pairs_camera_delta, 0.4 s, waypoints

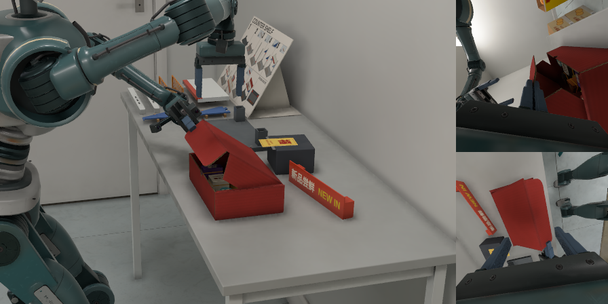R -22 -148 1861, -4 93 36, -97 6 -25, 90. L -92 -60 2003, 28 35 -90, 58 69 44, 2. Base. Camera 1594, 1 -93 -36

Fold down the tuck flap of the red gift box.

R: position x=+0 y=+8 z=+3 rotation rx=-0.3 ry=-1.2 rz=-0.3 | L: position x=+1 y=+5 z=+2 rotation rx=+2.3 ry=+2.7 rz=-7.0 grip=-2 | base forward=+0 left=+0 turn_left=+0.0
